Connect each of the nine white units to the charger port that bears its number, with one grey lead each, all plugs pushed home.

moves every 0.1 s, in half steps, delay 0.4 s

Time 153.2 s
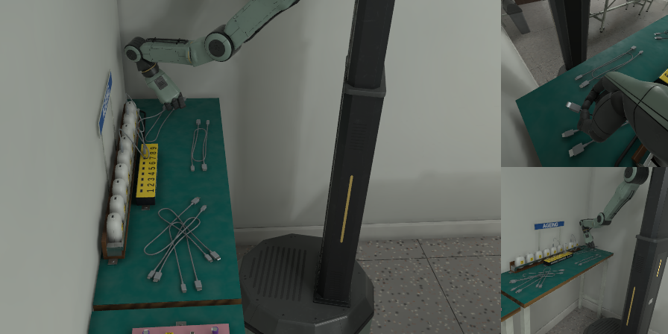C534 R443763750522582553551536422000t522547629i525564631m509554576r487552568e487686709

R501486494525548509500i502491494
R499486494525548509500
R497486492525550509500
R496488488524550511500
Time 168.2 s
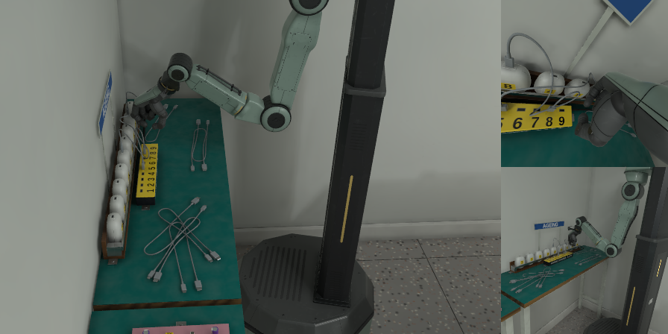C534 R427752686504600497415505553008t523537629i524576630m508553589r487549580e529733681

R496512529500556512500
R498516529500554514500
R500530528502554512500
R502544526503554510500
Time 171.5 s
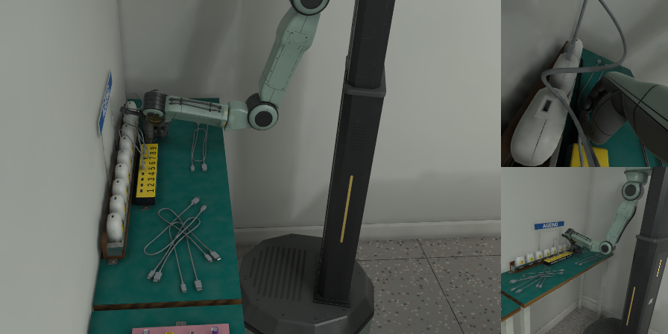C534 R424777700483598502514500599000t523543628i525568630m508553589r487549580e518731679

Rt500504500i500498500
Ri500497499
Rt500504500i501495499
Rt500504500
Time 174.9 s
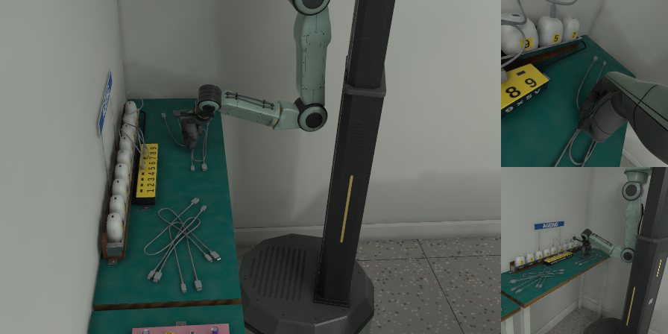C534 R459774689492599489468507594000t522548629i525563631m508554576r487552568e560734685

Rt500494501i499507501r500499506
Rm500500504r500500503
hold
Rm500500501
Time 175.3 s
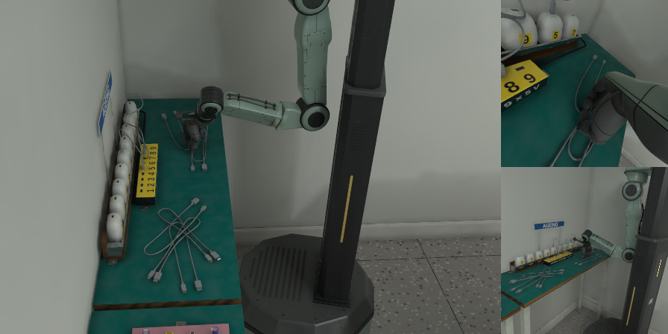C534 R460774689492599490468507594003t522540628i524573631m508552587r487548578e560734686

R500492500i500499500
R500484500
R500474500
R500468500
R500478500
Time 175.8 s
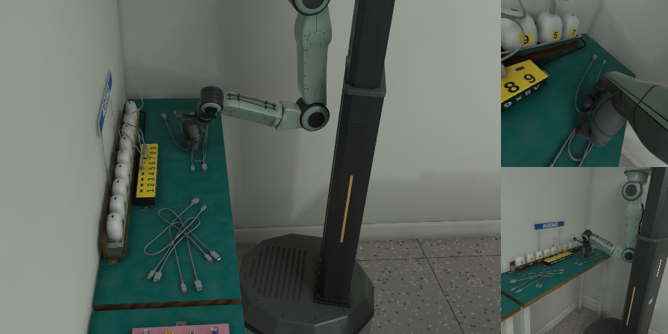C534 R460774689492599489468507594005t522539629i524574631m508552589r487549580e560734686

hold
hold
hold
B496500500
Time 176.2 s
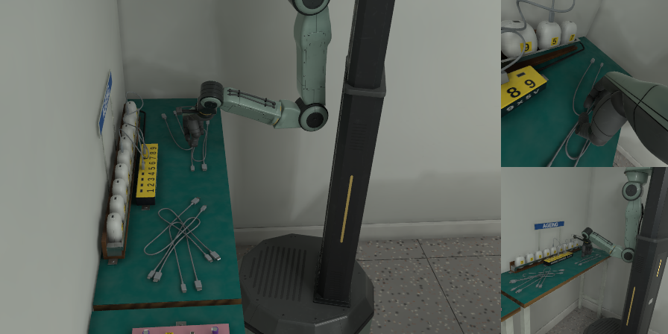C534 R460768689492599489468507594004t522539629i524573631m508552590r487549580e559734685

B485500500
B472500500
B461500501
B457500501
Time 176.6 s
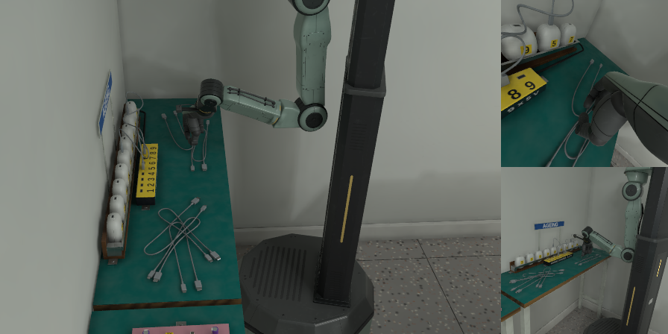C534 R460768689492599489468507594004t522539629i524573631m508552590r487549580e559734685

B460500500
B470500500
B484500500
hold
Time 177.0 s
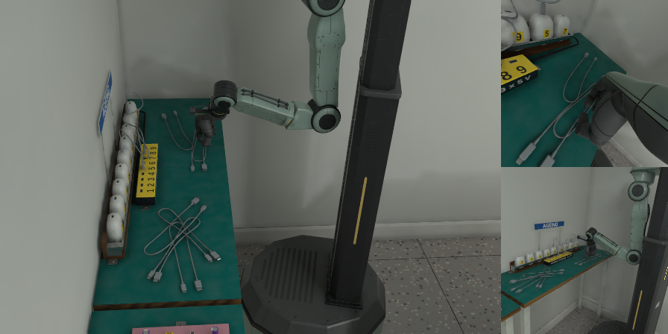C534 R476768686492599489468507594004t522539629i524573631m508552590r487549580e574734683

hold
hold
hold
hold
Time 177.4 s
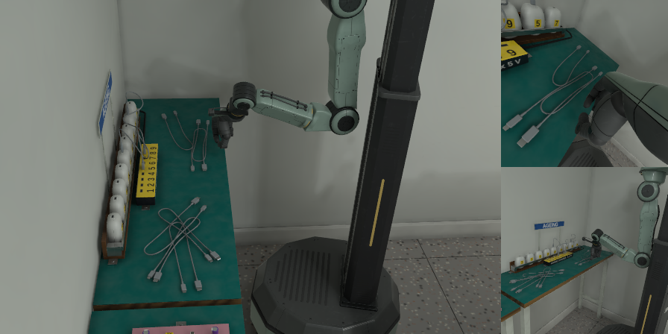C534 R484768684491599490468507594004t522539629i524573631m508552590r487549580e583734681

hold
hold
hold
hold
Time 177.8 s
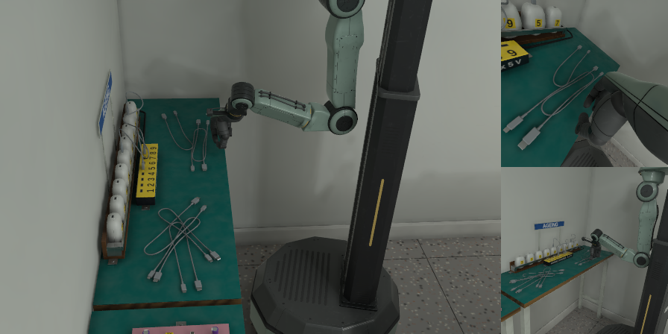C534 R484768685492599489468507594004t522539629i524573631m508552590r487549580e583734681

R500498502
R489488512
R475478526500502500500
R452478547500510502500
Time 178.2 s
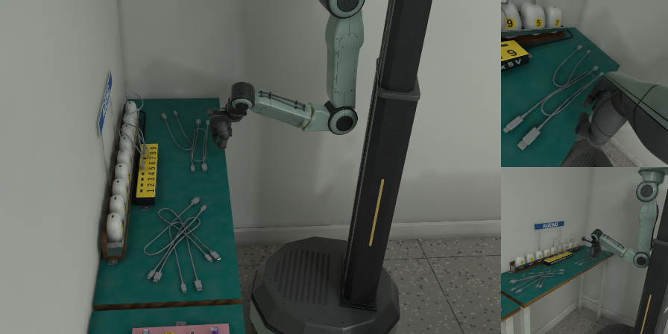C534 R484768685492599489468507594004t522539629i524573631m508552590r487549580e583734681

R434482566502518502500
R433486570505532503500
R436490565507546507500
R441494558509552509500
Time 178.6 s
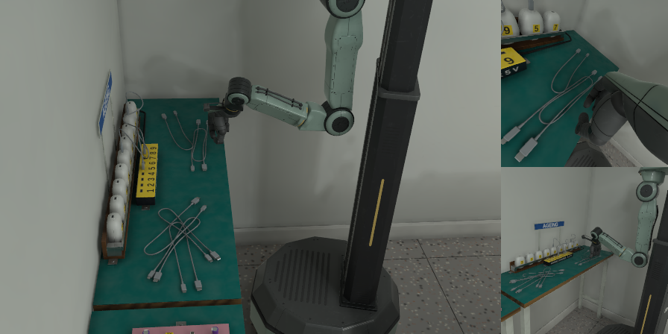C534 R478764691491599489471507595004t522539629i524573631m508552590r487549580e576735679

R445496554509552507500
R447500552509552507500
R449502551509552507500
R452502547507550507500
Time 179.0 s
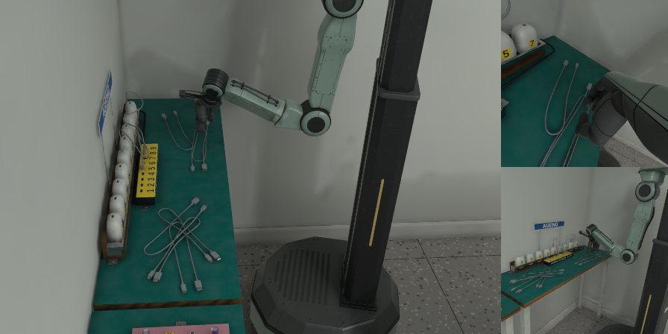C534 R462762707484599499506503600004t522539629i524573631m508552590r487549580e557734678

R454502545507550509500
R454504545507550507500
R455508540507550507500
R459508538507548507500
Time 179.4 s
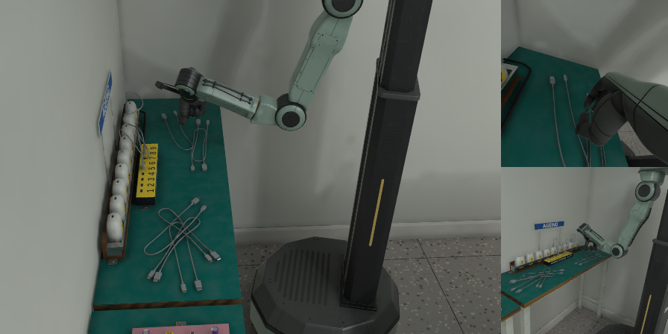C534 R450762719481597511545499589004t522539629i524573631m508552590r487549580e537729680

R462510535505546507500
R468510531505542507500
R475512526505538505500
R479514523505534505500
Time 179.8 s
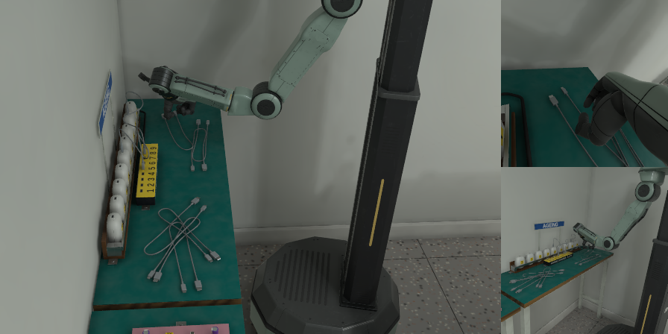C534 R441764729482596524575498566004t522539629i524573631m508552590r487549580e518720683

R484512516503526504500
R493510507500518502500
R496506503500510502500
R498504502500504502500
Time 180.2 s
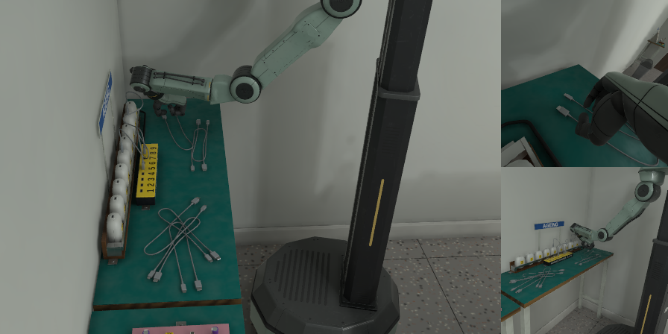C534 R435767734486594532590499544004t522539629i524573631m508552590r487549580e503708688

hold
R500502500500502500500
hold
hold
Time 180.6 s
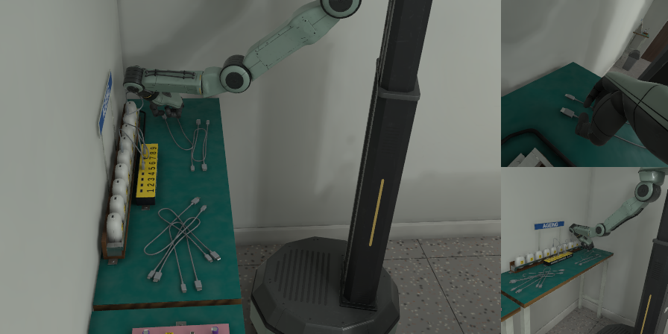C534 R434768736487593534594500535004t522539629i524573631m508552590r487549580e498703689

hold
R497508505500502500500
R495518509500506500500
R495526511
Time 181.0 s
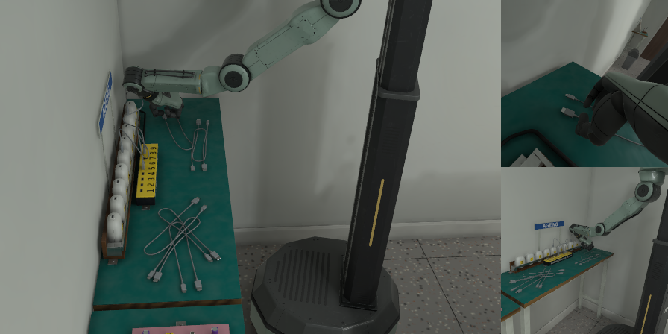C534 R434769736488593534594500534004t522539629i524573631m508552590r487549580e497703689

R497530508
R497522506
R499514504
hold
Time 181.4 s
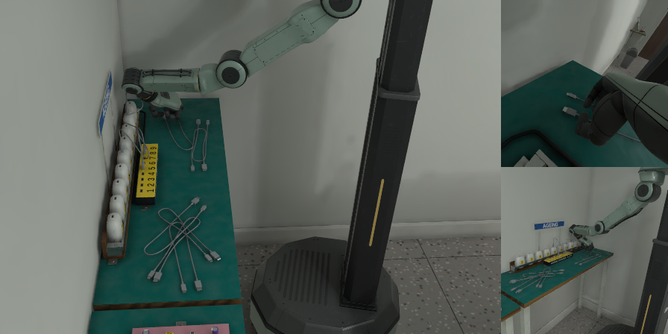C534 R433773737489593534595500532004t522539629i524573631m508552590r487549580e494698691

hold
Rt500501500i500498500
R500500500t500505500i501495500
hold
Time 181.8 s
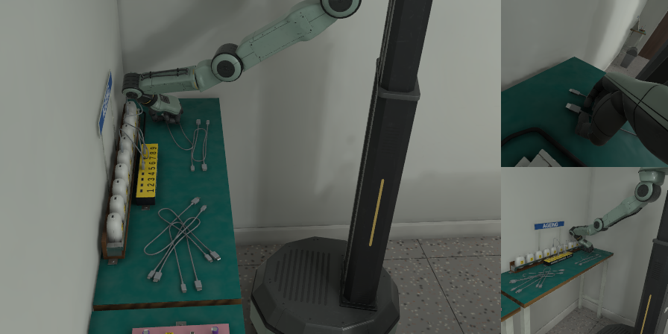C534 R433776738489593534595500532004t522539629i524573631m508552590r487549580e491695692

Ri501495500
Rt500503500i500495500
Rt500503500i500495500
Rt500503500i500496500
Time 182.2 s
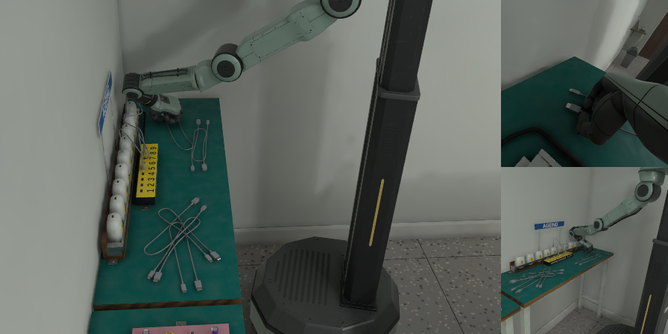C534 R433776738489593534595500532000t523543629i525569631m508552590r487549580e491695692

Rt500504500
Rt500504500
R500496500t500501498i501497498m500500499r500500499
R500490498t500504497i501494496m500500497r500500497
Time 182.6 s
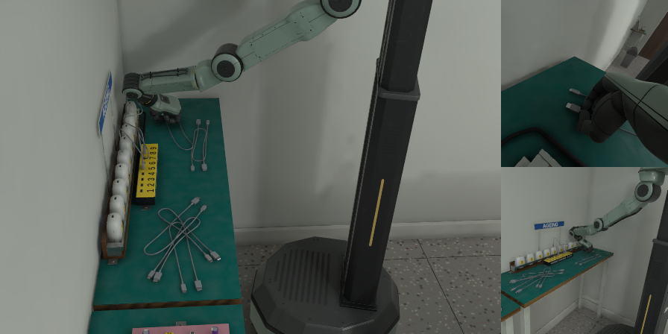C534 R433776738489593534595500532000t522546629i525564631m508552590r487549580e491695692

R501484494t501507495i502491494m500500496r500500496
R503480492m500500496r500500496
R503478492t501509496i502491495m500500496r500500497
R503480492m500500496r500500497
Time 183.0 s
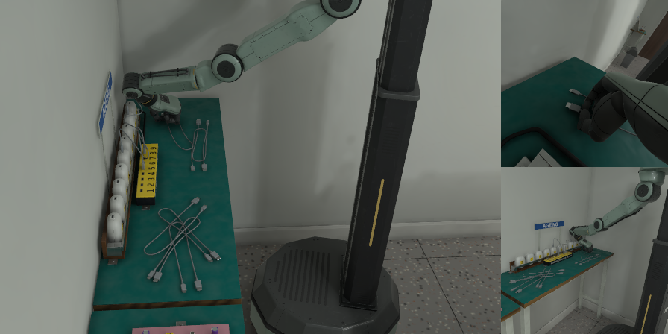C534 R433775738489593534595500532000t522546629i525564631m508552588r487549579e492696692

R503486494m500500496r500500497
R502492498m500500496r500501497
Rm500500496r500501497
hold
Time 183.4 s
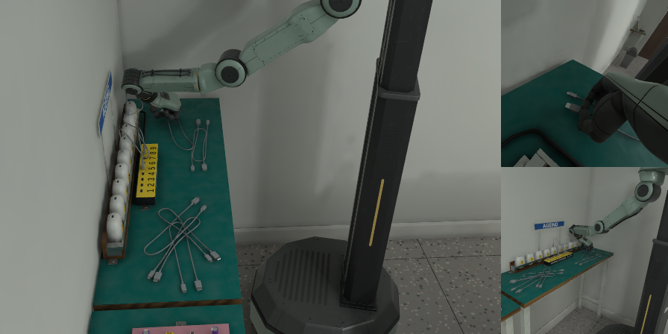C534 R434770736488593534595500532000t523547629i526564631m508553582r487549573e495700690

Rm500501497r500501497
hold
R498498500
R495488507501494504500t501508495r499501499
